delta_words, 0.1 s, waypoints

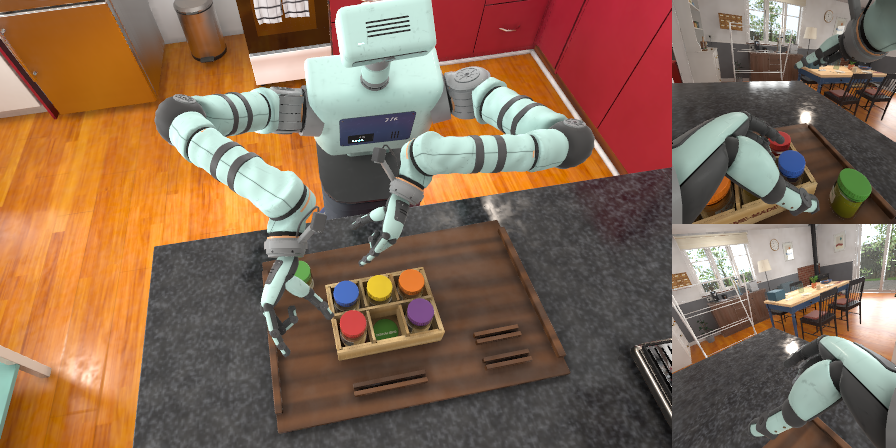R -77 611 218, 55 55 -63, -76 1 -66, 48, tips 13 -2 105, 13 80 105, 5 37 62. L 9 686 413, -75 65 -13, -16 1 99, 48, tips 12 2 105, 13 -80 105, 5 -37 62. Base. Camera 856, -4 83 56, 100 5 0

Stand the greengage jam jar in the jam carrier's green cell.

R left 9 down 2 near 5 tipaway 0 open 1t500500500i500500500m500500499 L left 51 down 15 near 7 cw 7 tipright 1 open 1t500500500i500501500m500500500 B500500500
